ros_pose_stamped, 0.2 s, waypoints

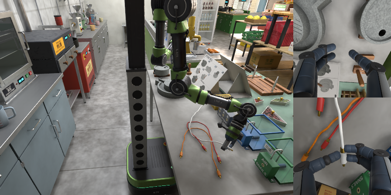R 334 -448 56, -4 4 -100, 81 59 -1, 6, tips 0 -11 126, 12 11 130, -12 14 130. L 263 545 192, 0 0 -100, 0 100 0, 29, tips 0 24 145, 12 -22 147, -12 -22 147. Base. Camera -149 -1034 764, 8 85 -52, 99 -10 -1
right_pose: {position: {x: 0.3344, y: -0.4476, z: 0.0563}, orientation: {x: -0.453, y: -0.891, z: -0.010, w: 0.025}}
right_gripper: {position: 0.0061}
right_thumb: {thumb_x: 0.0000, thumb_y: -0.0108, thumb_z: 0.1263}
right_index: {index_x: 0.0115, index_y: 0.0112, index_z: 0.1301}
right_middle: {middle_x: -0.0115, middle_y: 0.0137, middle_z: 0.1304}
left_pose: {position: {x: 0.2632, y: 0.5451, z: 0.1922}, orientation: {x: 0.000, y: -1.000, z: 0.001, w: 0.001}}
left_gripper: {position: 0.0291}
left_thumb: {thumb_x: 0.0000, thumb_y: 0.0238, thumb_z: 0.1453}
left_index: {index_x: 0.0115, index_y: -0.0224, index_z: 0.1468}
left_middle: {middle_x: -0.0115, middle_y: -0.0224, middle_z: 0.1468}
base: {forward: 0.0000, left: 0.0000, turn_left: 0.000}

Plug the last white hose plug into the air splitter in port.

right_pose: {position: {x: 0.3445, y: -0.3731, z: 0.0720}, orientation: {x: -0.366, y: -0.930, z: -0.008, w: 0.025}}
right_gripper: {position: 0.0000}
right_thumb: {thumb_x: 0.0000, thumb_y: 0.0063, thumb_z: 0.1139}
right_index: {index_x: 0.0115, index_y: -0.0039, index_z: 0.1205}
right_middle: {middle_x: -0.0115, middle_y: -0.0035, middle_z: 0.1204}
left_pose: {position: {x: 0.2631, y: 0.5453, z: 0.1921}, orientation: {x: 0.000, y: -1.000, z: 0.001, w: 0.001}}
left_gripper: {position: 0.0293}
left_thumb: {thumb_x: 0.0000, thumb_y: 0.0240, thumb_z: 0.1454}
left_index: {index_x: 0.0115, index_y: -0.0221, index_z: 0.1469}
left_middle: {middle_x: -0.0115, middle_y: -0.0221, middle_z: 0.1469}
base: {forward: 0.0001, left: 0.0000, turn_left: 0.000}
